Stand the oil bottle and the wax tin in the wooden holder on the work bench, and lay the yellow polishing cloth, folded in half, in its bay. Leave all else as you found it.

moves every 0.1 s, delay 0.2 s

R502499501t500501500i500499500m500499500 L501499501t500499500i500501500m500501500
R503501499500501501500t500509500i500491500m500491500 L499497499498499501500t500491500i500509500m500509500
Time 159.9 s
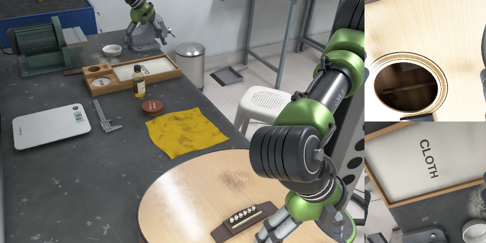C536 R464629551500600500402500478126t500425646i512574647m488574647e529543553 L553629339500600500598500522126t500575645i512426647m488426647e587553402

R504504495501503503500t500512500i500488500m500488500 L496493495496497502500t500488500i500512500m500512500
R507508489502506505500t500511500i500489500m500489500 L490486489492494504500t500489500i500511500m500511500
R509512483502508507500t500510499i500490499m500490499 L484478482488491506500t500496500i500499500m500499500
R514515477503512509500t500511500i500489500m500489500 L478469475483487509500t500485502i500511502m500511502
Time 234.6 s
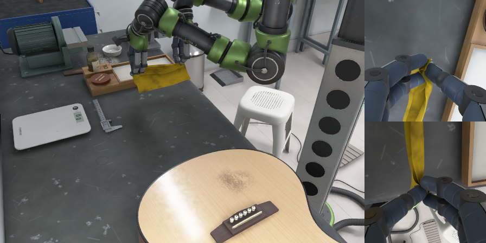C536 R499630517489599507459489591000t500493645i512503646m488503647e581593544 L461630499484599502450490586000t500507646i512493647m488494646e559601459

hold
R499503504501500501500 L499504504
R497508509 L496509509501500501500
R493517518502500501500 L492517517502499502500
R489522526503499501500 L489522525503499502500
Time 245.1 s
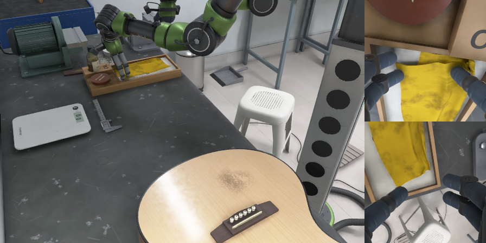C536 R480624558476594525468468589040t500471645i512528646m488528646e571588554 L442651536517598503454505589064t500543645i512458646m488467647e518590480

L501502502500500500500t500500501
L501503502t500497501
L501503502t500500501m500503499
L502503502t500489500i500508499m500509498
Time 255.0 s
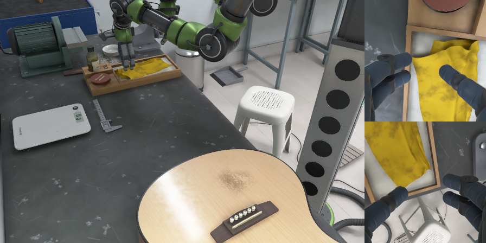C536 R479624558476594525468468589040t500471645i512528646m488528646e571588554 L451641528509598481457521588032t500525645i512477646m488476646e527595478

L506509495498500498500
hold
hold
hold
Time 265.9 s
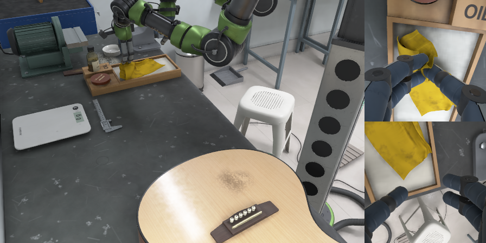C536 R479624558476594525468468589040t500471645i512528646m488528646e571588554 L447639536499600504454496589000t500506647i512495648m488494648e530596475

L501500501
hold
hold
hold
L499501503500500501500
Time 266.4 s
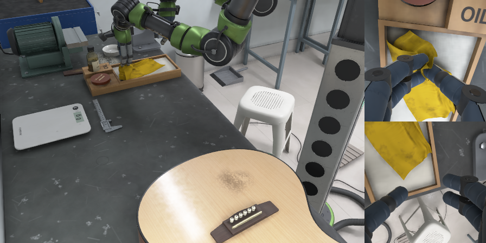C536 R479624558476594525468468589040t500471645i512528646m488528646e571588554 L446640537498600505454495589000t500506647i512495648m488494648e530596475

L496504507500499502500
L492509512500499504500
L489512517500499505500
L488513518500499506500
L488513518501499505500
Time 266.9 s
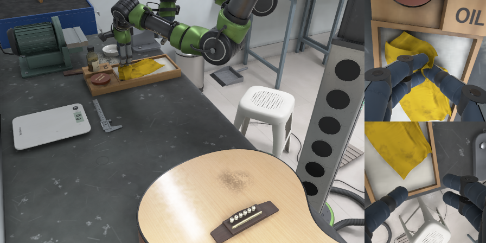C536 R479624558476594525468468589040t500471645i512528646m488528646e571588554 L444643540495600505454494588000t500506647i512495648m488494648e529595477

L489512517501499505500
L489510515501499504500
L491507513500499503500
L493504512
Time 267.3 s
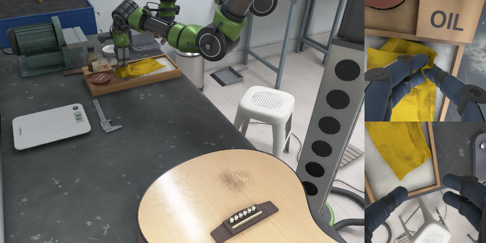C536 R479624558476594525468468589040t500471645i512528646m488528646e571588554 L439647546489599505453490588000t500506647i512495648m488494648e526594480

L497502508
hold
hold
hold
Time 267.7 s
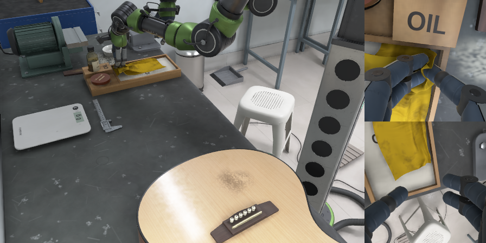C536 R479624558476594525468468589040t500471645i512528646m488528646e571588554 L437649550487599505453490587000t500506647i512495648m488494648e524592482

R498509500494499500500
R493520500489497499500
R489530501483495498500
R488535501481494498500
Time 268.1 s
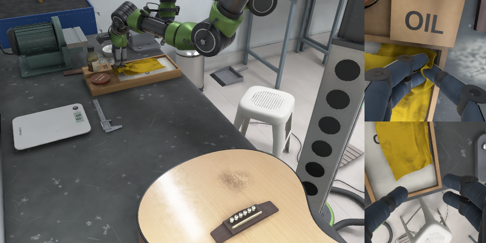C536 R478629558477596517465475591040t500471645i512528646m488528646e570587555 L437649549487599505453489587000t500506647i512495648m488494648e524592482

R488536500483494498500
R490536499488495499500
R493534498493497499500
R495531497497499500500
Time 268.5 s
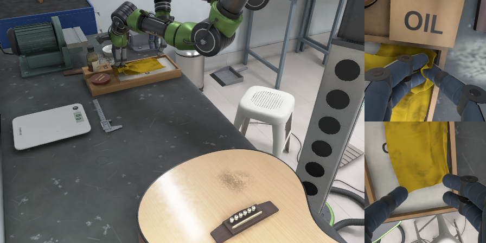C536 R474640558479598499459492591040t500471645i512528646m488528646e564583560 L437649550487599505453490587000t500506647i512495648m488494648e524592482

R497524498
R499516499
R500508500
hold
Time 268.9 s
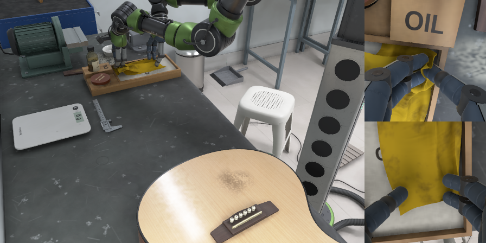C536 R472650557479598496459495591040t500471645i512528646m488528646e561580561 L437649549487599505453490587000t500506647i512495648m488494648e524592482

hold
hold
R503501500
R504502500t500500501
R506502500 L502499499
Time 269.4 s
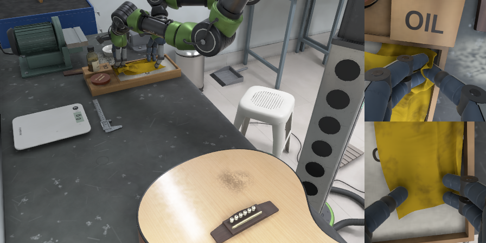C536 R472650557479598496459495591040t500471645i512528646m488528646e561580561 L437649550487599505453490587000t500506647i512495648m488494648e524592482

R509501500 L503499498
R512502500t500499501 L504499498
R513502500 L503499498
R513502500t500498501 L503499498
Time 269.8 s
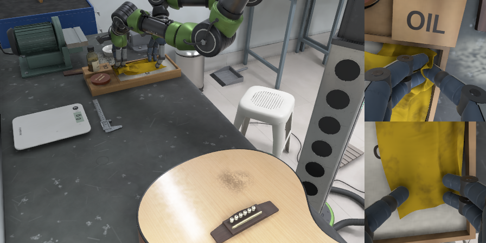C536 R474650557478598495459495591038t500472645i512528646m488528646e563582560 L437649549487599505453490587000t500506647i512495648m488494648e524593482

R513502500 L503499498
R512502500t500497500 L503499498
R510502501 L503499498
Rt500496500
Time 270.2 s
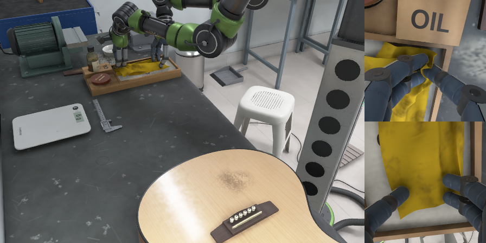C536 R477650557478598495459495591038t500472646i512528646m488528646e567585560 L438649548487599505453490587000t500506647i512495648m488494648e525593481

hold
Rt500497501
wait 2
L501501499504501500500t500478487i500516491m500517491
L501502499507501500500t500492493i500505495m500505495
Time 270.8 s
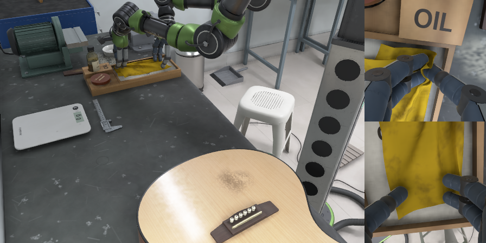C536 R478650557478598495459495591040t500471645i512528646m488528646e568585560 L438649548487599505453490587000t500506647i512495648m488494648e525593481

L501502499509501501500t500508498i500491498m500492498
L500500500508500502500t500514499i500486499m500487499
L500499500507500503500t500516501i500484501m500486501
L501499500506500503500t500511501i500490501m500490501
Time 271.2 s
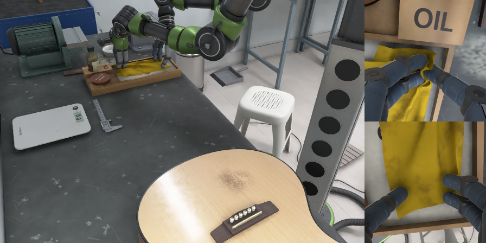C536 R478650557478598495459495591040t500471645i512528646m488528646e568585560 L438650548487598514454481587005t500511644i512490646m488489646e527594479

L501498501505500503500t500504500i500496500m500496500
Rm500501501 L500499501505500503500m500498500
L500499501i500501500
R502501500 L500499501
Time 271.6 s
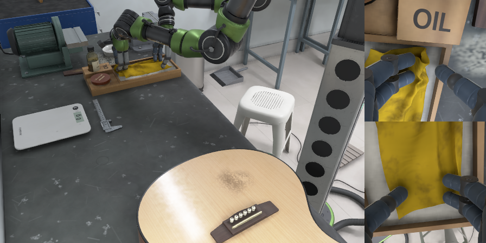C536 R478650557478598495459495591040t500471645i512528646m488528647e568585560 L438650548483596520454474585023t500521645i512480646m488481646e529595477

R503495500 L500496503500499502500t500499500
R503488500m500501500 L499493505498499503500
R502481500 L499490508497499503500m500500501
R502476500501500500500t500501499m500500499 L499488510497499503500
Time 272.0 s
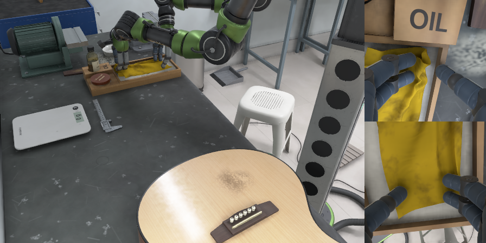C536 R479649557479598496459495591042t500469646i512528646m488528647e568586560 L437649549481596521454473585022t500520645i512481646m488480646e530596477

R503472500505502501500t500502499 L500484509497499501500m500501500
R504470501510503501500 L502478505497500499500
R504468501514504502500t500501500 L507471494496501497500
R505467501515505502500 L511465482496502495500
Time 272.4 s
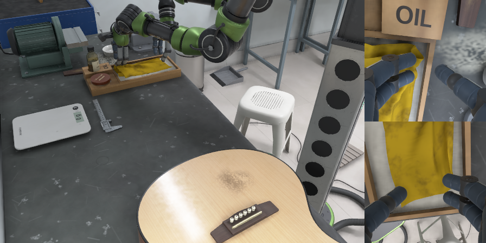C536 R479640557478598501460490591041t500470645i512528646m488528646e570587559 L437644552479596517454475585022t500520645i512481646m488481647e528595479

R505468501514505502500 L513460472496502493500
R505471500513504501500 L511458470496502493500
R503478501510503501500 L508464475497501494500
R502485501507502500500 L505474482497501495500
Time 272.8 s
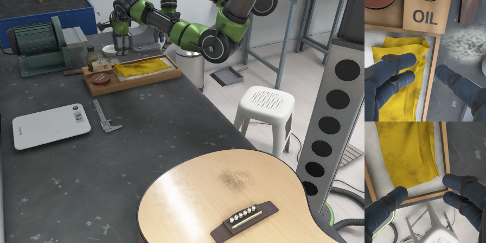C536 R480629558476595519466474590040t500471645i512528646m488528646e572588555 L440631544486598513455482587022t500520645i512481646m488481646e529595477

L502485490
R501496500
hold
hold
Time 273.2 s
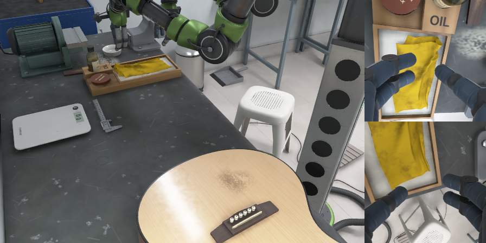C536 R480626559477594525467468589040t500471645i512528646m488528646e572588554 L441624540490599511455486588022t500520645i512481646m488481646e527595477

hold
hold
hold
hold
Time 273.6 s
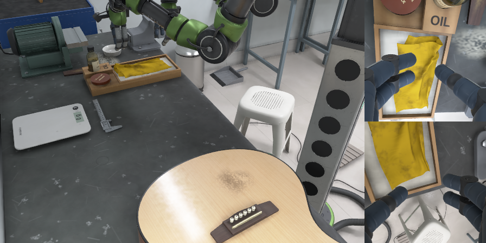C536 R481625558477594525467468589040t500471645i512528646m488528646e572588554 L441624540490599510455486588022t500520645i512481646m488481646e527595477

hold
hold
hold
L502499500
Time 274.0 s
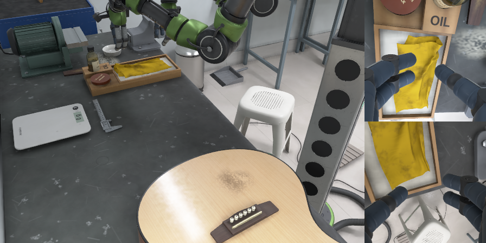C536 R480625558477594525467468589040t500471645i512528646m488528646e572588554 L441624540490599510455486588022t500520645i512481646m488481646e527595477

done
